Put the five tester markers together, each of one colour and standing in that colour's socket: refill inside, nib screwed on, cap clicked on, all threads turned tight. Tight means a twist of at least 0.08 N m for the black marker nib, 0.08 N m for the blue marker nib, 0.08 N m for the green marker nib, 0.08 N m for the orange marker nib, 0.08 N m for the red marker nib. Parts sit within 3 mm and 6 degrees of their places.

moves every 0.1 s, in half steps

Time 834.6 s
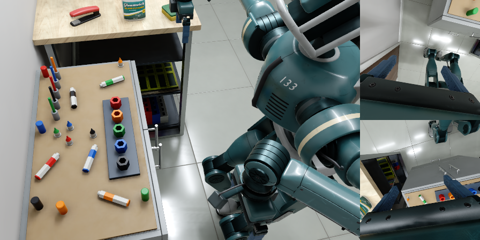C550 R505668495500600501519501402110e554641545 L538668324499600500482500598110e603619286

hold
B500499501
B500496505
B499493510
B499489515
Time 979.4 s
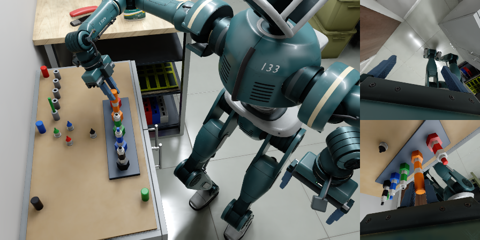C550 R450698441541590486530501595023e458649517 L576668332500600499429500570110e651618339

hold
hold
hold
R500500500500500500513
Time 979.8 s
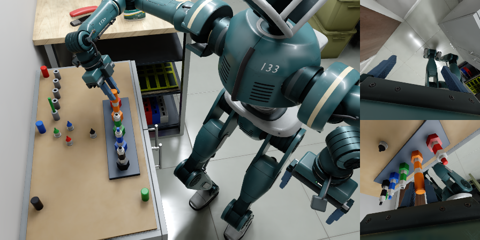C550 R450698441541590487529501596023e458649517 L576668332500600499429500570110e651618339

hold
hold
hold
R498496499
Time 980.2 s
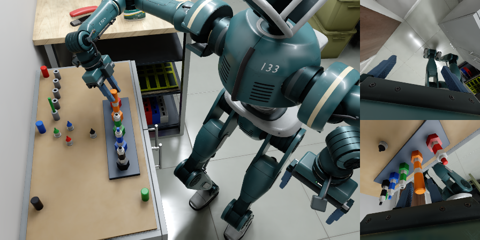C550 R450698441541590487529501596036e458649517 L576668332500600499429500570110e651618339

R492476502
R482452504
R470456504500498504500
R456476501501494510500
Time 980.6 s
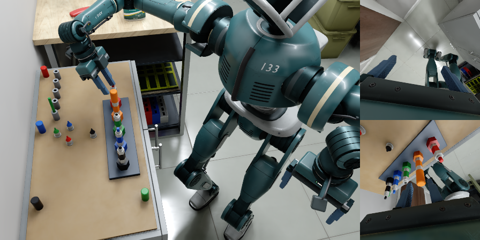C550 R445690441539591487528502596036e457648516 L576668332500600499429500570110e651618339

R420500500503490520500e481496472
R385516499504488527500e474498461
R368524501506486531500e472500451
R360524502508484532500
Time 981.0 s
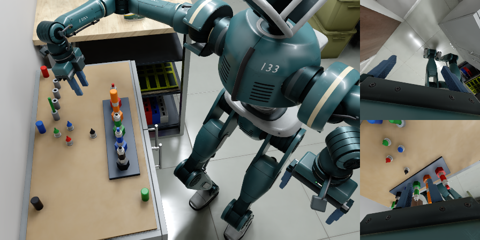C550 R420693441522597493518503598036e452648508 L576668332500600499429500570110e651618339

R360522502508484532500
R363524501508486532500
R393528501506488526500
R431532501506492519500
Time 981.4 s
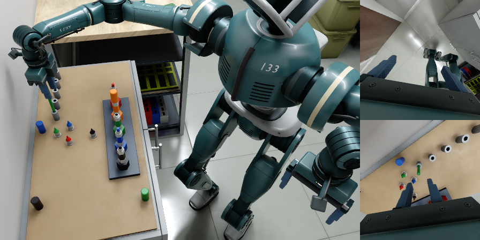C550 R395698441503600499508500600036e447649496 L575668332500600499429500570110e651618339

R465522502503496511500
R488508501
hold
hold
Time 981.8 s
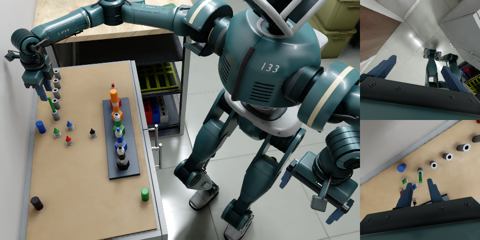C550 R392700441500600500507500600036e446650494 L576668332500600499429500570110e651618339

R502524501500500500489
R504544502
R504532502
hold
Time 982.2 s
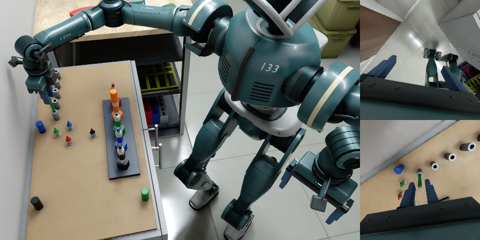C550 R393706442500600500507500600025e447651494 L575668332500600499429500570110e651618339

R501500498
hold
hold
hold
R500500500500500500475
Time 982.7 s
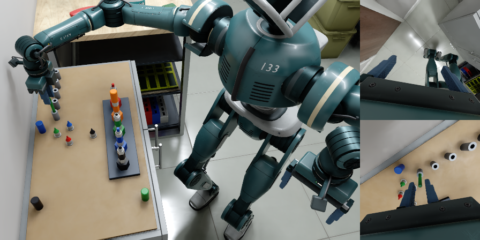C550 R393706441500600500507500600024e447651494 L576668332500600499429500570110e651618339

hold
hold
hold
R500496500
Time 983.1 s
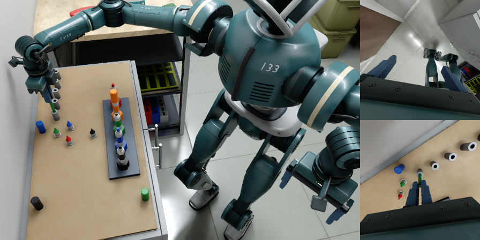C550 R393706441500600500507500600008e447651494 L576668332500600499429500570110e651618339

R500470500
R500440500
R500422500500498500500
R505422498500492500500
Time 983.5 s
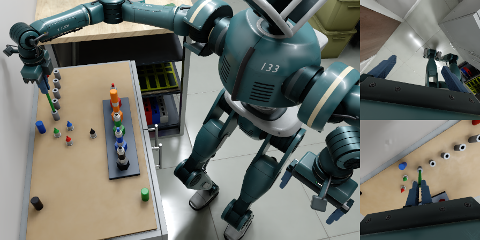C550 R393693441500600500506500600008e446648494 L576668332500600499429500570110e651618339

R531442489500474500500
R560464482500454500500
R586474476500436500500
R603472469501424498500
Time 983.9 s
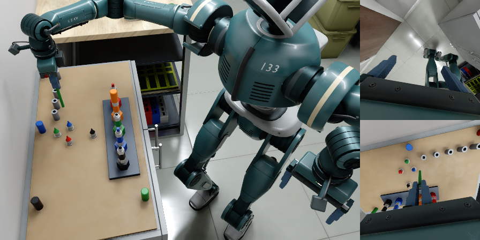C550 R408684437499600500467500594008e448646498 L576668332500600499429500570110e651618339

R611472467501418498500e508490518
R614472466501416498500e505488512
R613472468499418497500
R613472468499418497500
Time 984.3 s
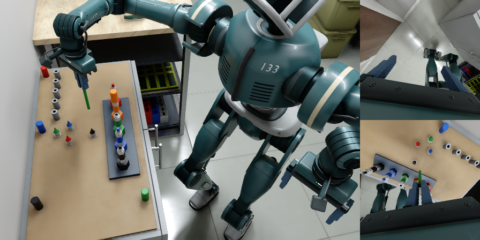C550 R432678430499600500418499557008e449644501 L576668332500600499429500570110e651618339

R609472466501420498500
R603474469501424498500
R576490477501444498500
R546506486501466498500
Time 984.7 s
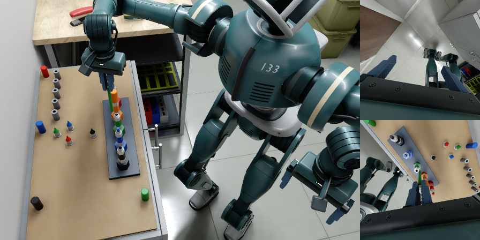C550 R451674425498600500401498512008e447643497 L576668332500600499429500570110e651618339

R522508494499484497500
hold
R501500498
R501500498500500500500
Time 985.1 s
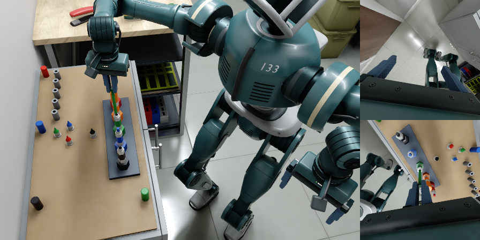C550 R453675424499600500400499508008e447643496 L576668332500600499429500570110e651618339

hold
R500502500
hold
R499506502
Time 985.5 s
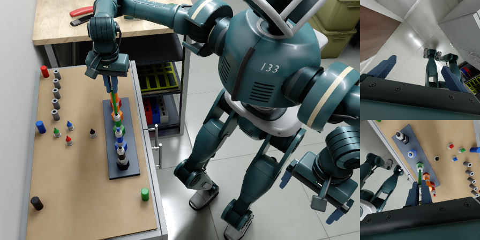C550 R453675424499600500400499508008e447643496 L576668332500600499429500570110e651618339

R500510500
R500512500
R500512500
R500510500501500498500
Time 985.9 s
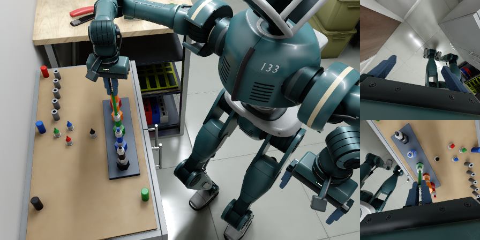C550 R453678424499600500400499508008e447644497 L576668332500600499429500570110e651618339

R500506500
hold
hold
R500536500
